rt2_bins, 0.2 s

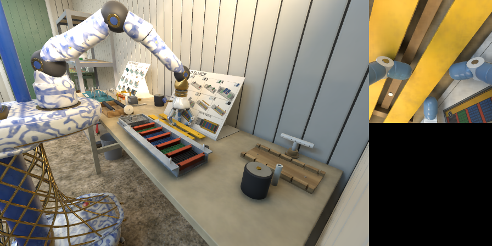R 525 -265 13, 0 0 -100, 100 -3 0, 49, tips 0 -33 133, 28 16 133, -28 16 133. Base. Camera 27 -889 348, 60 71 -38, 77 -63 4

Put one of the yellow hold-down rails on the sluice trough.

0 128 128 128 128 128 128 190 128 135 127 122 125 128 134 125 128 128 128 128
